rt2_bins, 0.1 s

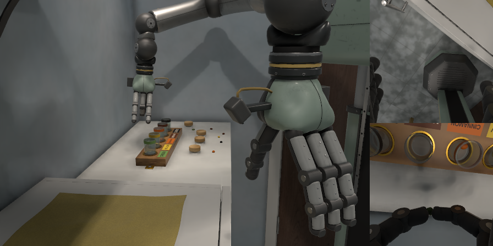R 385 -571 103, 9 -1 -100, 34 94 2, 3, tips 0 -13 128, 23 93 137, 0 8 130, -23 92 137. L 432 219 169, 0 0 -100, 0 -100 0, 126, tips 0 76 145, 23 -74 147, 0 -74 147, -23 -74 147. Base. Camera 711 522 360, -40 -88 -25, -91 41 -2

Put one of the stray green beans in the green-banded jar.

0 132 147 129 128 131 130 255 128 128 128 128 128 128 128 128 128 128 128 128 128 128 128 128 128 128 0 128 128 128 128 128 128 128 128 128 128 128 128 128 128 128
